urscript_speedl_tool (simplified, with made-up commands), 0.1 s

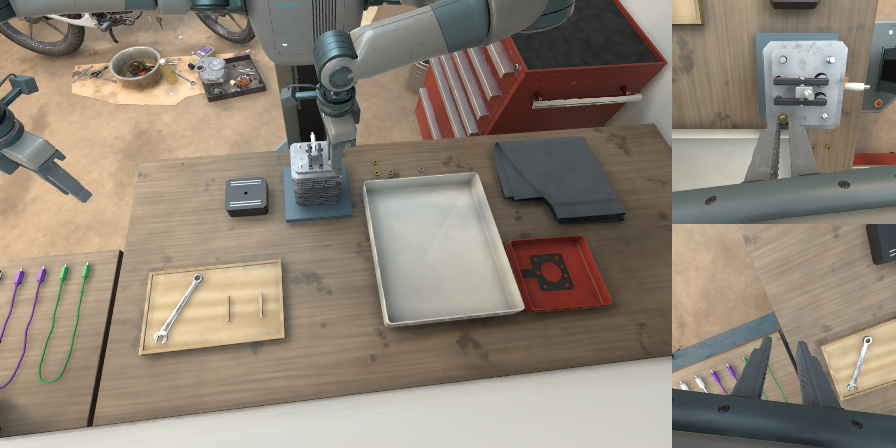R -513 586 355, 0 100 0, 91 0 -41, 33. L 10 627 470, 0 100 0, -25 0 97, 12. Base. Camera 813, 2 90 44, 100 -2 0

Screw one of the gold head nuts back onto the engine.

right: speedl(in_tool([0.000, 0.000, 0.000, 0.00, 0.00, 0.00]), a=5)
right: rq_move(189)
left: speedl(in_tool([0.002, -0.015, 0.000, 0.01, 0.00, 2.09]), a=5)
left: rq_move(255)
set_base([0.000, 0.000, 0.00])
